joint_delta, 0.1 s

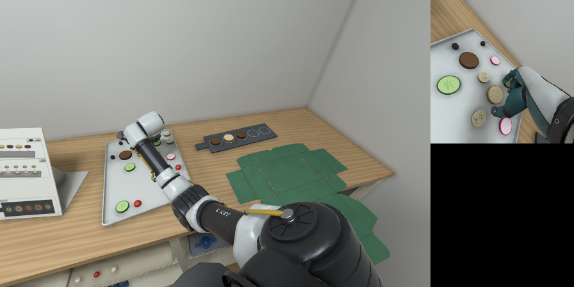R joints 44 2 72 -8 -78 14, 654 -277 48, 0 0 -100, 96 -28 0, 46, tips 15 5 124, 15 89 126, 6 44 74, -10 40 66, -22 39 60. Torso joints 338. Base. Head -46 40. Camera 72 -64 586, 50 -55 -67, -72 -69 3

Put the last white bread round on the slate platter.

R494501473500533504495t500505500i500496500m500500499r500500500l500500500 B500500500
